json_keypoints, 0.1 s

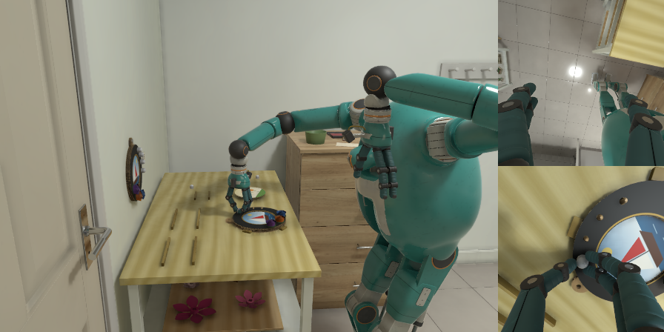R 524 -249 32, 0 0 -100, -75 66 0, 10, tips 0 -15 145, 12 14 146, -12 10 146. L 307 321 314, -1 0 -100, 0 -100 0, 126, tips 0 75 145, 12 -74 147, -12 -74 147. Base. Camera 786 1139 619, -20 -94 -28, -98 21 0
{"right": {"points": [524.3, -248.6, 151.6, 535.5, -258.8, 31.6, 513.4, -239.3, 31.5], "thumb": [0.0, -14.6, 145.3], "index": [11.5, 14.1, 146.2], "middle": [-11.5, 9.9, 145.9]}, "left": {"points": [308.1, 321.4, 434.3, 307.2, 248.4, 314.3, 306.7, 394.5, 314.4], "thumb": [0.0, 75.1, 145.4], "index": [11.5, -74.1, 146.5], "middle": [-11.5, -74.1, 146.5]}, "base": [0.0, 0.0, 0.000]}

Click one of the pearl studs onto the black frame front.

{"right": {"points": [524.3, -248.6, 149.7, 537.6, -260.8, 29.8, 510.9, -237.2, 29.7], "thumb": [0.0, -18.6, 145.3], "index": [11.5, 17.6, 146.2], "middle": [-11.5, 13.4, 145.9]}, "left": {"points": [308.6, 321.4, 433.8, 307.6, 248.4, 313.8, 307.1, 394.5, 313.9]}, "base": [0.1, 0.1, 0.000]}
